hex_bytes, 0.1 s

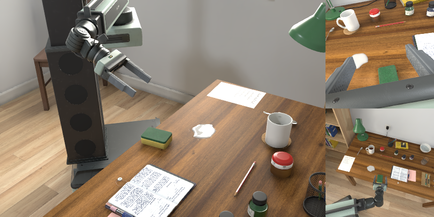R -90 543 1045, 79 49 -37, -43 0 -90, 94. Camera 757, -1 52 85, 100 3 0

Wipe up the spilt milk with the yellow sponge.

78F7F4838800800800254
